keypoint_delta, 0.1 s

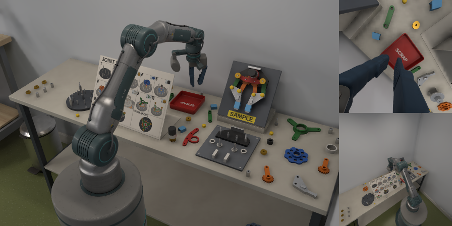R 75 924 1508, 1 100 4, -100 1 -8, 17. Base. Camera 1911, -3 59 81, 100 5 0

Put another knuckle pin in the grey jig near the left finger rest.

R450501538500500502499500503
